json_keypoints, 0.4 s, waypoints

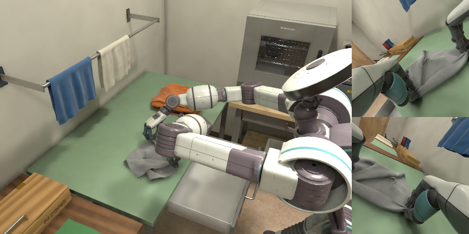R 857 -218 840, 11 17 -98, 53 82 21, 1, tips 22 39 154, 30 61 154, 8 60 154. L 661 -104 838, 12 17 -98, -56 -80 -21, 1, tips 23 -40 154, 30 -61 155, 6 -61 154. Base. Camera 171 953 1938, 34 -75 -57, -91 -42 1
{"right": {"points": [843.7, -238.3, 957.6, 851.8, -226.6, 838.0, 863.0, -209.1, 842.3], "thumb": [21.7, 38.8, 153.6], "index": [30.4, 61.1, 154.4], "middle": [7.7, 59.8, 153.9]}, "left": {"points": [647.1, -124.2, 955.0, 655.0, -112.1, 835.4, 666.9, -95.3, 839.7], "thumb": [22.5, -39.8, 153.8], "index": [30.5, -61.4, 154.6], "middle": [6.2, -61.0, 154.4]}, "base": [0.0, 0.0, 0.000]}

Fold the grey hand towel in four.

{"right": {"points": [843.3, -239.0, 957.4, 852.5, -226.0, 838.1, 863.0, -209.6, 842.3], "thumb": [24.8, 72.1, 141.4], "index": [28.3, 41.3, 145.1], "middle": [6.6, 51.0, 148.9]}, "left": {"points": [646.1, -126.2, 954.1, 652.8, -115.6, 834.2, 665.7, -97.4, 838.7], "thumb": [22.1, -41.8, 151.7], "index": [29.6, -74.2, 154.7], "middle": [6.2, -73.8, 153.9]}, "base": [-0.2, -0.1, 0.000]}
